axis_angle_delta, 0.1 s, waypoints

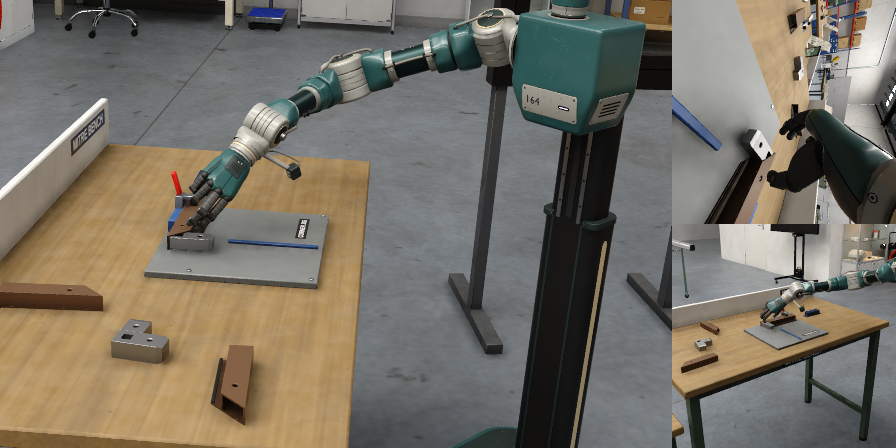R 716 -329 82, 46 -46 -76, 70 72 -1, 60, tips 15 10 124, 24 84 125, 6 84 125, -10 40 66, -21 39 59. Base. Camera 1745 1159 793, -64 -68 -37, -74 67 5

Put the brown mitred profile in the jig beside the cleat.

position: 0.0 0.1 0.0; gripper: 6.0; thumb: 0.0 0.0 0.0; index: 0.0 0.0 0.0; middle: 0.0 0.1 0.0; ring: 0.0 0.0 0.0; little: 0.0 0.0 0.0
base: 5.3 5.5 -0.2
